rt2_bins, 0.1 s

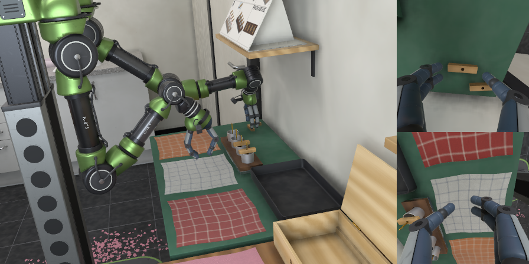R 424 -147 117, 3 0 -100, -100 3 -3, 29, tips 0 -24 146, 12 22 147, -12 22 147. L 711 273 36, 2 0 -100, -3 100 0, 73, tips 0 45 145, 12 -45 146, -12 -45 146. Base. Camera 260 -1405 695, 12 92 -37, 98 -16 -10

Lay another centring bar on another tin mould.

0 128 128 128 128 128 128 197 128 128 128 128 128 128 128 128 128 128 128 127 128 128 128 105 128 128 128 128 128 128 128 128 128 128 128 128
